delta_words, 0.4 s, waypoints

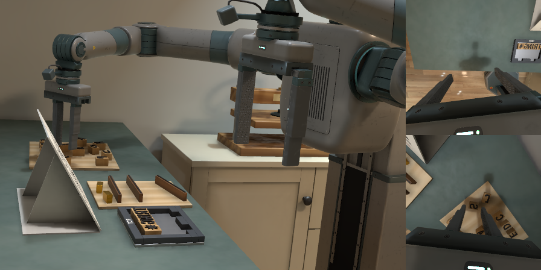R -341 400 1681, 0 100 0, -84 0 54, 46. L 114 205 955, 0 100 0, -47 0 88, 128. Base. Camera 467, 2 20 98, 100 -9 0

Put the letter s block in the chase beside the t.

R left 1 away 1 cw 1 L right 0 tipaway 0 B500500500
